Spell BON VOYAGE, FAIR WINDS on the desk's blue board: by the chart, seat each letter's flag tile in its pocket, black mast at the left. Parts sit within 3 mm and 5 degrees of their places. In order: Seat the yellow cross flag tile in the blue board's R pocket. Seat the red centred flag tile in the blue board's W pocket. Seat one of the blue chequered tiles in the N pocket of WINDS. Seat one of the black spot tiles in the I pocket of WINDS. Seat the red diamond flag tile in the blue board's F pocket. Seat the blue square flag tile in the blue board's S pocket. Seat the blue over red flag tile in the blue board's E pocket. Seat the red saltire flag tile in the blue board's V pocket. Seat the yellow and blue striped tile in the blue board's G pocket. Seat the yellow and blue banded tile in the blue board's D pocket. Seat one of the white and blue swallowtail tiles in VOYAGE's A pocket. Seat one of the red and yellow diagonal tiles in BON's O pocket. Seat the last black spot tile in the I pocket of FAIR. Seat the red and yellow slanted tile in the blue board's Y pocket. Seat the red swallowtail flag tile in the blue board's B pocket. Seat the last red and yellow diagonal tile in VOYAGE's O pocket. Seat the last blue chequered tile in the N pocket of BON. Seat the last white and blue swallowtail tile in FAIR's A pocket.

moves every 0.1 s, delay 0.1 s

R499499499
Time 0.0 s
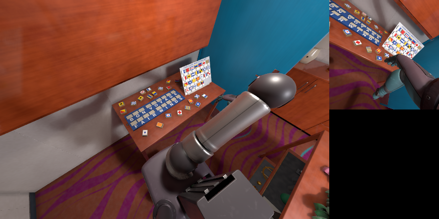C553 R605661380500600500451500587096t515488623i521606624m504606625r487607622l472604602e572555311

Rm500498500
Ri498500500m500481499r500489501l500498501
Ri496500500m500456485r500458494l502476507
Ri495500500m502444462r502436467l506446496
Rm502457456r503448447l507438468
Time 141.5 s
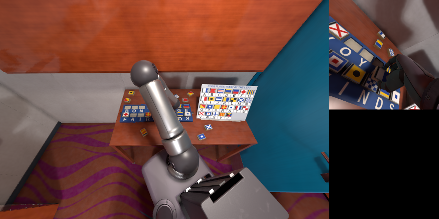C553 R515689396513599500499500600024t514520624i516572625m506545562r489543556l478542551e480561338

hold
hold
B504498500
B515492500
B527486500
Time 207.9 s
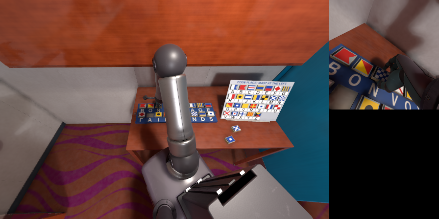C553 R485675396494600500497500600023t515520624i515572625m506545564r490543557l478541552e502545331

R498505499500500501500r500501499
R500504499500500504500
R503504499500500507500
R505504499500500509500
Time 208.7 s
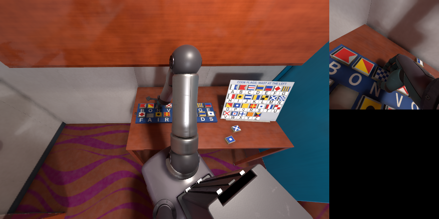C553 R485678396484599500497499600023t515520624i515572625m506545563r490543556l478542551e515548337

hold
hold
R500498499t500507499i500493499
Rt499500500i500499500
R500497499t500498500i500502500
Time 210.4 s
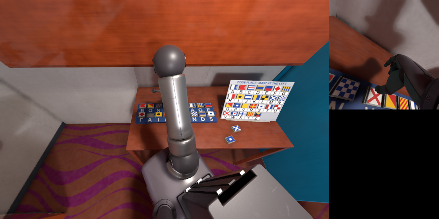C553 R509670414505599509512490599045t515505624i515588626m506544574r490539566l479539559e502548334

R562502546504500489500
R554504553502497490500
R546504558500495491500
R533503558494495496500
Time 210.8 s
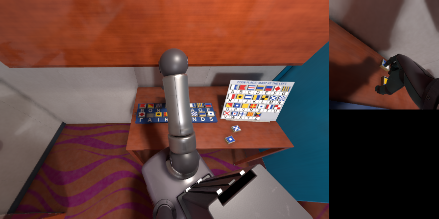C553 R529671430517598512511486598045t515505624i515588626m506544574r490540566l479539559e508556344

R523501552489495500500
R513501536488497502500
R507504520491498502500
R503506508
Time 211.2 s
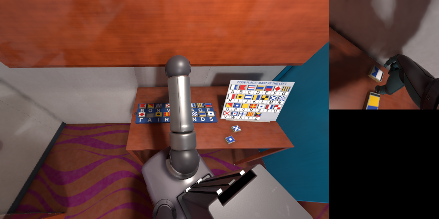C553 R536672445518598504506495600045t515506624i515588626m506544574r490540566l479539559e511564351

R501507502498500501500
hold
hold
R500500499
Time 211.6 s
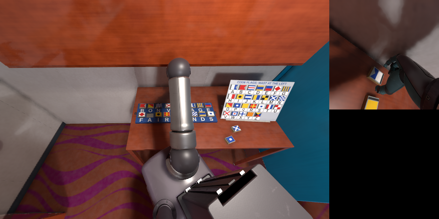C553 R537674447517599499505500600045t515506624i515588626m506544574r490540566l479539559e512567353

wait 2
R500503499500501500500t500512500i500490500
R500507499
R500513500500502499500t500511500i500490500
R500515500t500509500i500494500
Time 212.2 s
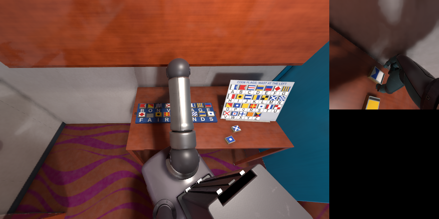C553 R537675447517599499506500600034t515514624i515581626m506544574r490540566l479539559e512568354

R500514499t500502500i500495499m500500499
R501510499i500494500m500499500
Rt500499500i500497500m500499500
Rt501505499i501493499m500500499r500500499l500500499
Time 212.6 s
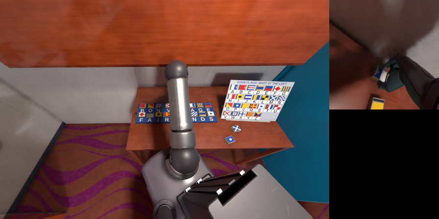C553 R537680447518598499507500600025t515519624i515574625m506544574r490540566l479539559e510571355

R500501499t501511498i502489498m500500497r500500497l500500497
Rt501514497i502488497l501500497
Rt501513498m500500497r500500497
Rt501513498i501487498m500500497r500500497l501501497
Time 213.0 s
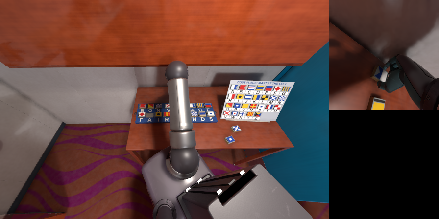C553 R537680447518598499507500600022t515520624i516572625m506543571r490540563l479539557e511571356

Ri501487498m500500497
Rm500500497r500500497
R500496499i501487497m500500497r500500497l500500498
R500489499
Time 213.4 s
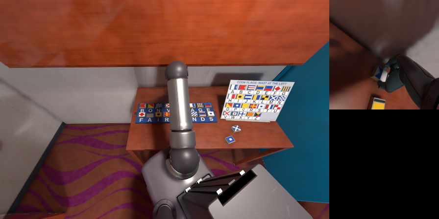C553 R537680447518598499507500600023t515520624i515572626m506543568r490540560l479540554e511571356

R500480495500499500500m500500497r500501498l500500498
R500471489501498501500
R499471475500494501500
R496476457500488502500m500501498r499501499l500501499
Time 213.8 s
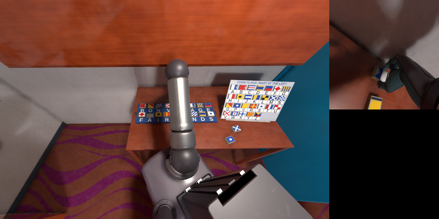C553 R537676446517598499506500600023t515520624i515572625m506543565r490541558l479540552e511567353

R488486442500480502500
R479493434500472502500
R469497433500464502500m500501500r500501499l500501499
R462496436499459502500
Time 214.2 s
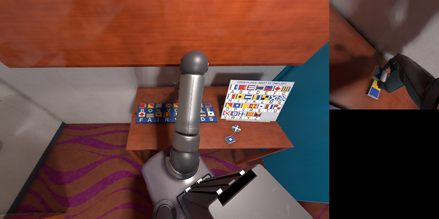C553 R534670430515599502488500599023t515520624i515572625m506544563r490542557l478541551e527554342

R458494441499455502500
R455493446499453503500
R455493450500451503500e565520473
R454493453499450503500e553524482
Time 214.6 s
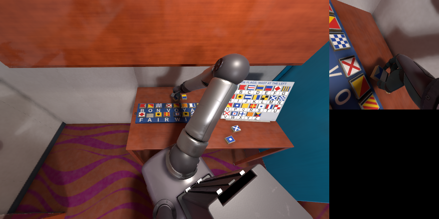C553 R519669408511599508438501578024t515520624i515572625m506545563r490542556l478542551e558554328

R454493457499450502500
R454493460499449502500
R456494463498449502500
R457495466498449501500
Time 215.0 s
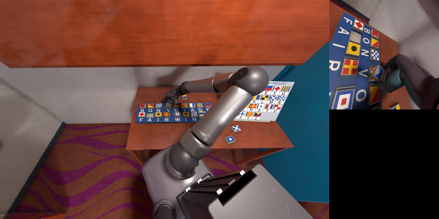C553 R504667394504599511405500532024t515520624i515572625m506545563r490542556l478542551e569561326

R457496469498449501500
R458496472498449500500
R460497474498449500500
R461497477498448499500
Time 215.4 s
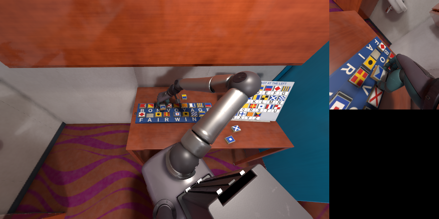C553 R490666384497599510403500474024t515520624i515572625m506545563r490542556l478542551e567570335

R463499479498448499500
R465500481498449499500
R469501484498449499500
R471502486499449498500
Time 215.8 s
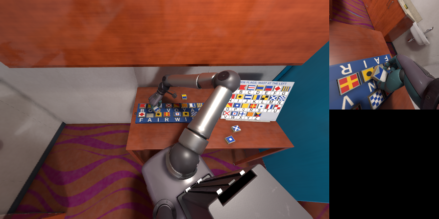C553 R479665378494600506429500430024t515520624i515572625m506545563r490542556l478542551e560575345

R475505490499451498500
R480509493500455498500
R486513495500463498500
R492516497500474499500
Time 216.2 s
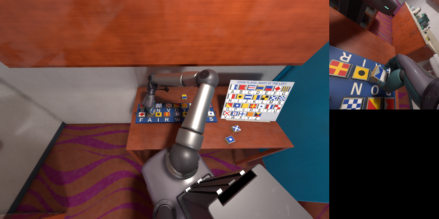C553 R471667374493600502478500402024t515520624i515572625m506545563r490542556l478542551e544582356

R496516498500485499500
R499513499
R500509499
hold
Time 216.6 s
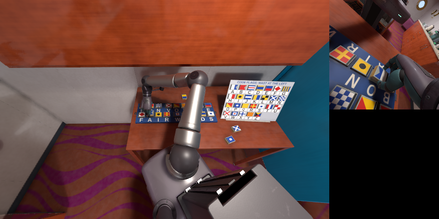C553 R469673373494600500502500400024t515520624i515572625m506545563r490542556l478542551e537586360

hold
hold
hold
R499503499500499500500
R498506500500499499500
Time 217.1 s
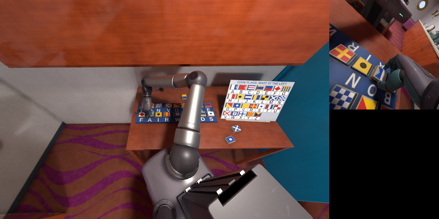C553 R468674373495600500502500400024t515520624i515572625m506545563r490542556l478542551e536587361

R497508500
R498507500500499499500
R498505499
R498504499
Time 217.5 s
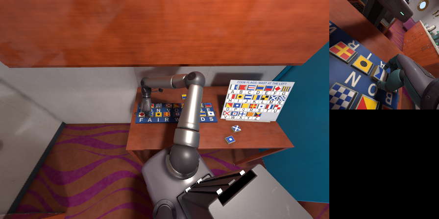C553 R468676373496600500503500400024t515520624i515572625m506545563r490542556l478542551e535588361

R499504499500500504500
R501504499500500508500
R504504499500500510500t500514497r500501500
R504503499500500510500e520511498
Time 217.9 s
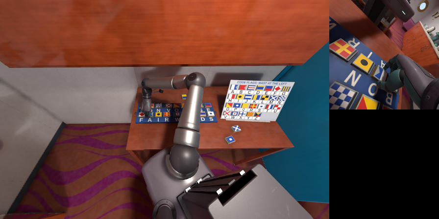C553 R467678373491600500503500400024t516520624i515571625m506545563r490542556l478542551e536589361

hold
hold
hold
hold
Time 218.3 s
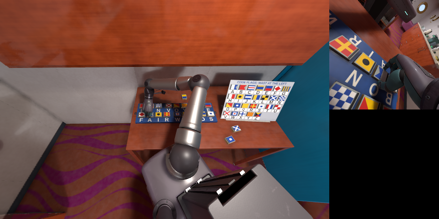C553 R468678373484599499503500400024t515520624i515572625m506545563r490543556l478542551e541592361

Rt500507499i501494499
R501499499t500501500i500499500
R501498499t500498500i500502500
R501497499t500496500i500504500
R500491499t500490500i500511500m500499503r500499502l500499501
R501484499t500479500i500522500m500499507r500500504l501498505
R507473496t500483500i500518500m500498507r500499505l500499504
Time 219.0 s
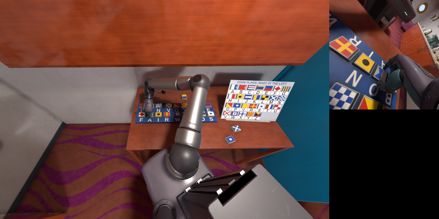C553 R468677373484599499503500400034t515513624i515580626m506544565r490543557l478541551e541590360

R515465492t500490500m500499507r500499503l501498504
R529460484m500500505r500497504l500499504
R541459477l501499504
R551460472r500498503l500501503
